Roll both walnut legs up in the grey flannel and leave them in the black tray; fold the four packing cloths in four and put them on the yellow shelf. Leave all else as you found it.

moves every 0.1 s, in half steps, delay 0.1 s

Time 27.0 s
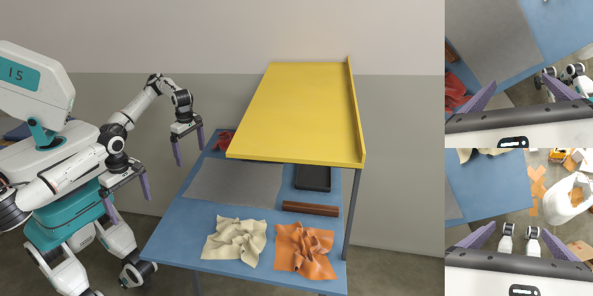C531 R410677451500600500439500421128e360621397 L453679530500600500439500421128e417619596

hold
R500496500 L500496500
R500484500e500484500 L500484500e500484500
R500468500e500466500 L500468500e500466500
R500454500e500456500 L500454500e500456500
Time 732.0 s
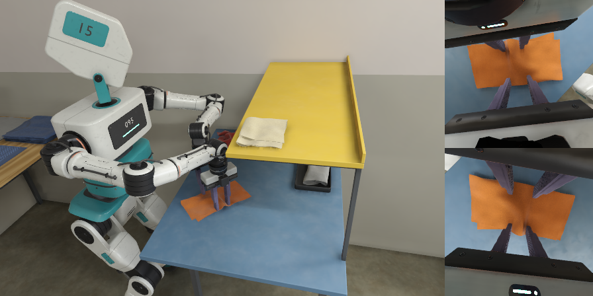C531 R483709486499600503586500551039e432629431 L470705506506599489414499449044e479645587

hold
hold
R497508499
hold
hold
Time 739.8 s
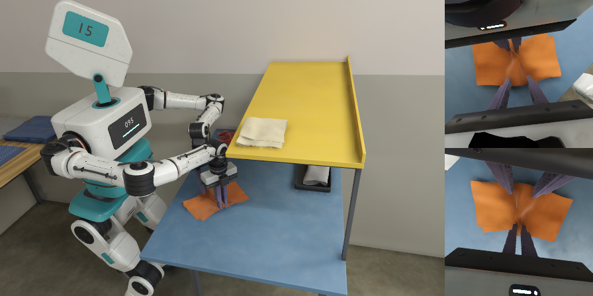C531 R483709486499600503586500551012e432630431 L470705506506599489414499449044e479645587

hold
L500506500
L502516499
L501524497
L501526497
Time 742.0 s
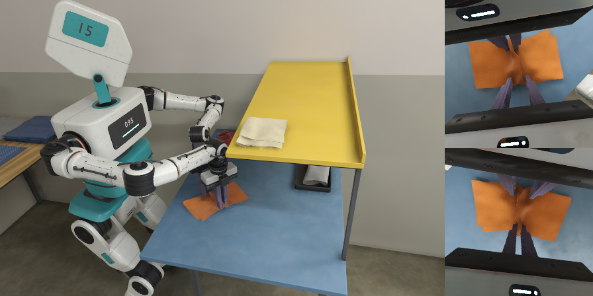C531 R483709486499600503586500551012e432630431 L470709506506599489414500449036e478647587

hold
L501510502503500501495
hold
L501512502
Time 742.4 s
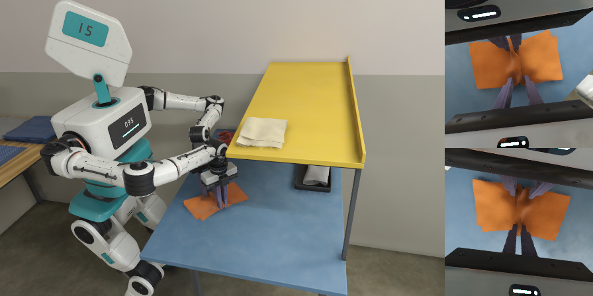C531 R483709486499600503586500551012e432630431 L470709506506599490414500449032e478647587

L501512502500500500500
L501510502500500500494
hold
hold
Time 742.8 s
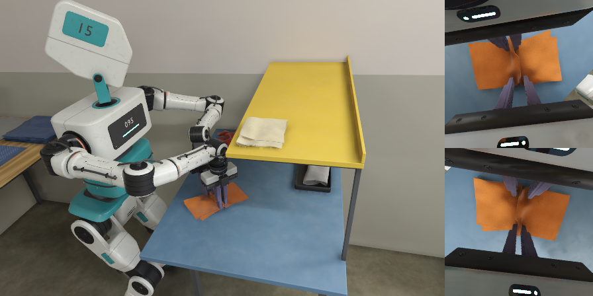C531 R483709486499600503586500551012e432630431 L470709506506599489414500449026e478647587

L501512502
L501512502500500500495
hold
L501510502
hold
L501512502503500501495
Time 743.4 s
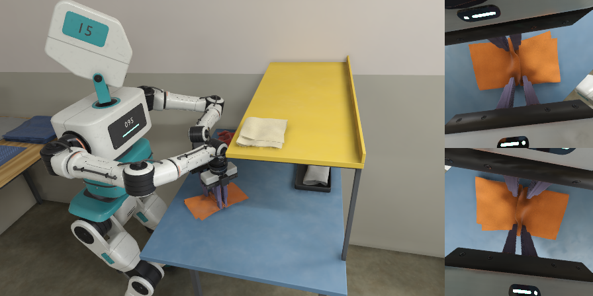C531 R483709486499600503586500551012e432630431 L470708505506599489414500449022e478647587

hold
L501510502500500500500
hold
L501510502500500500494
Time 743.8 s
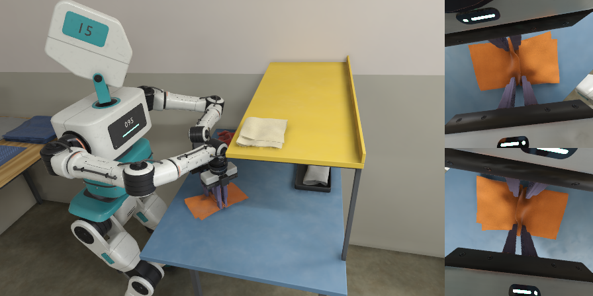C531 R483709486499600503586500551012e432630431 L470709505506599490414500449018e478647586

hold
hold
hold
L499510503501500502494
L499512503501500502494
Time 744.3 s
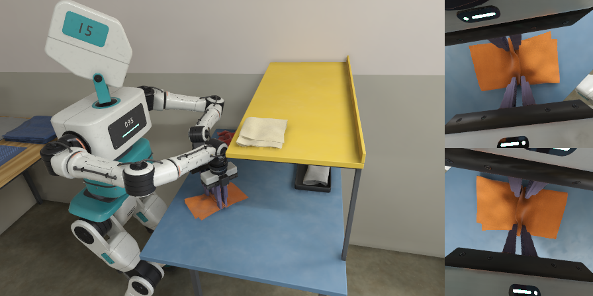C531 R483709486499600503586500551012e432630431 L470709506506599489414500449012e478647587

L499510503500500500495
hold
hold
hold
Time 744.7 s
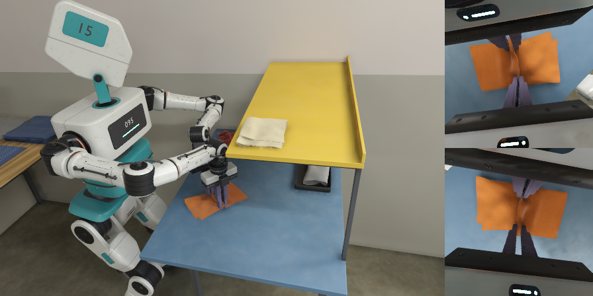C531 R483709486499600503586500551012e432630431 L470708506506599489414500449004e478647587

L501512502
hold
hold
L501510502
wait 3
L501508502
R497506499 L501506502
R497504499 L501502502
R499498498 L501496502
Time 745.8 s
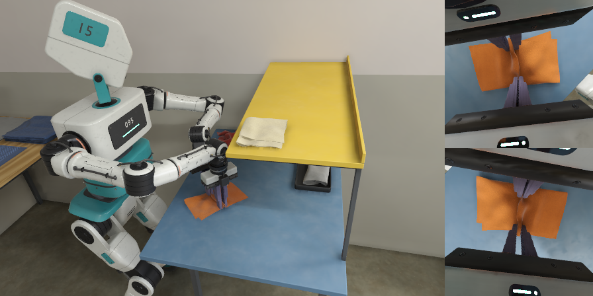C531 R483709486498600503586500551012e432630431 L470708506506599489414500449002e478647587

R499492498 L498492501
R498486501 L498486501500498500500
R498482501503498501500 L500482500
R498480501505498502500 L500480500497498499500
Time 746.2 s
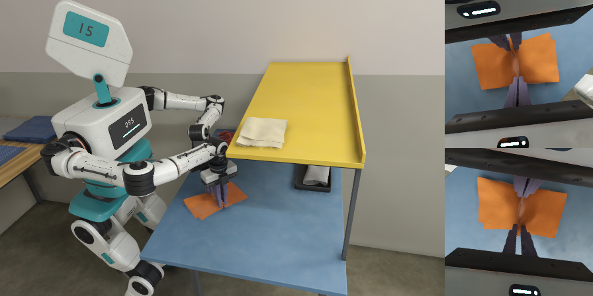C531 R483706486498600503586500551011e432629431 L470706506506599489414500449002e479646587

R497478499 L500478500
R497476499503500503500 L499476503497498499500
R497478499503498503500 L499478503
R497484499503498503500 L500484500
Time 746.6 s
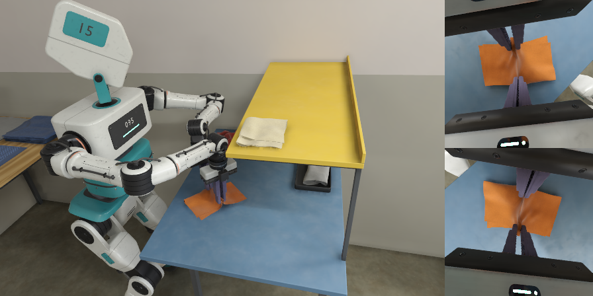C531 R482701486496600506585500552011e432627429 L470701506507599487415500448002e479644588

R497488499 L500488500
L500494500499498498500
R501498502
L499502503500500500500
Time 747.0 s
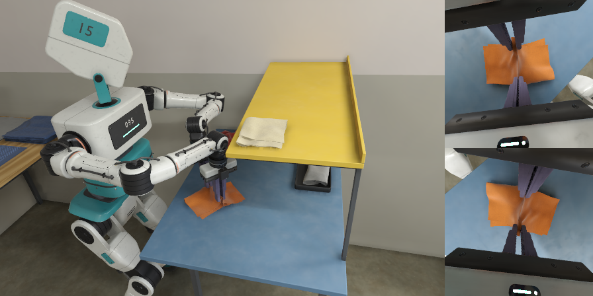C531 R482699486495600507585500553011e431626429 L470699506508599487415500447002e479643588

R500500500
L500500500
hold
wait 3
R498496501 L498496501
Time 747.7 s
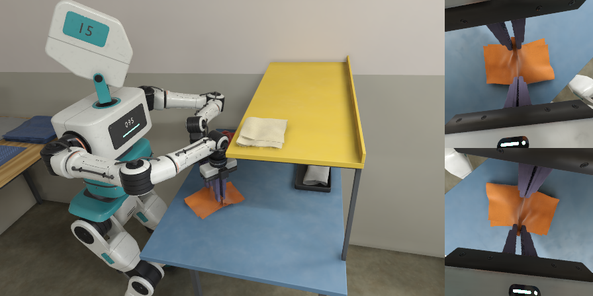C531 R482699486495600507585500553011e431626429 L470699506508599487415500447002e479643588

R498492501 L498490501
R498486501 L498486501
R498482501501502502500 L498482501500502500500
R497478499 L498480501
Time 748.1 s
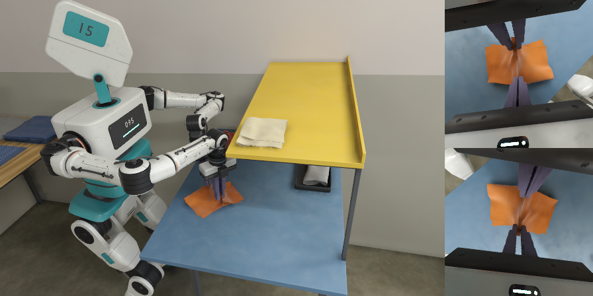C531 R482697486495600507585500553011e431626429 L469697506508599487415500447002e479642588

R497478499 L498478501
R498478501 L497476499
R498476501502500499500 L498478501500502500500
R498476501502502499500 L498478501
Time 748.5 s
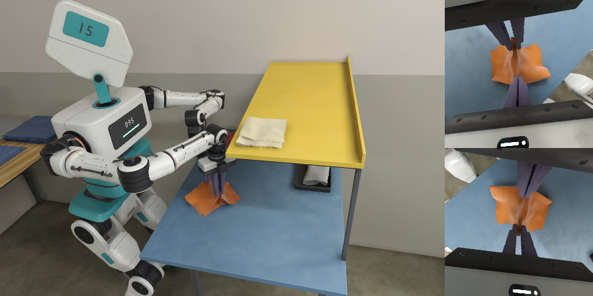C531 R481692486494600508586501552011e431624428 L469692506508599487415500448002e480640587

R497478499e500482500 L500476500
R497480499 L498478501
R498482501 L498484501501502502500
R500486500 L499488498500502500500
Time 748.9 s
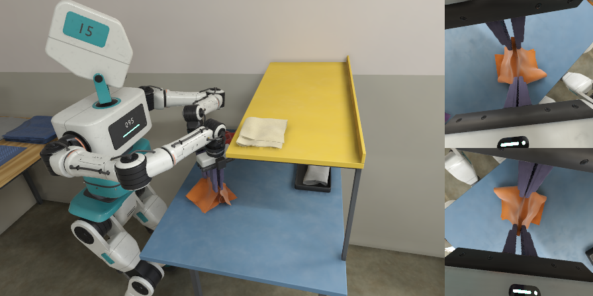C531 R481688486495599509586500551011e430620427 L469687506508599487414500449002e480638587

R500490500 L500490500
hold
hold
hold
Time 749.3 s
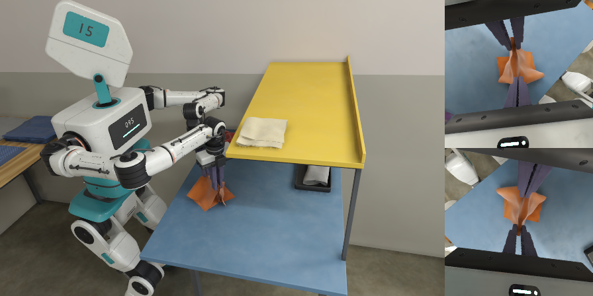C531 R481685486495599509586500551011e430619427 L469685506508599487414500449002e481637586

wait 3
R500504500503500503500 L500500500503500501500
R500508500508500506500 L499502498505500502500
R500514500513500506500 L499504498506500504500
R500518500515502507500 L499504498508500506500
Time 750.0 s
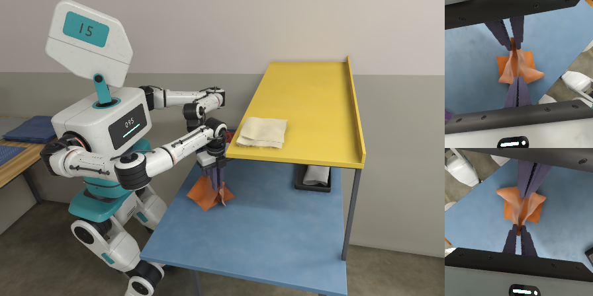C531 R480686486493599510586501551011e430621427 L469685506507599488414500449002e481637585

R501520502516500509500 L500504500508500506500
R501520502517500511500 L500504500510500505500
R499520503517500511500 L500506500508500504500e503486484
R497522503518500509500 L500506500506500504500
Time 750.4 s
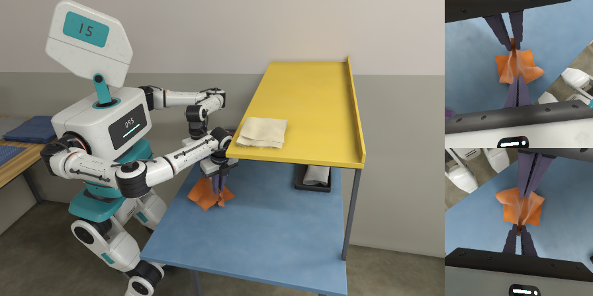C531 R481690486486596523586500551011e430626426 L469686506503600495414500449002e481637581

R497520503516500509500 L500502500505500502500e502484495
R499516503513500508500 L500502500505500502500e502482495
R499512503510500505500 L500502500e501490497
R501508502508500504500 L500502500501500502500e500500500
